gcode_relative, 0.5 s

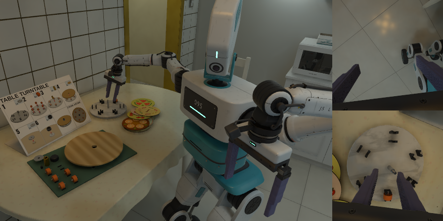R 231 -774 100, 18 -15 -97, 57 -79 23, 43. L 270 385 342, 0 0 -100, 0 -100 0, 128. Base. Camera 711 696 820, -46 -76 -47, -87 50 5

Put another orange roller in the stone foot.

T1 G91 G1 X87.0 Y119.9 Z0.2 A5.7 B-3.0 C-4.3 S42.9
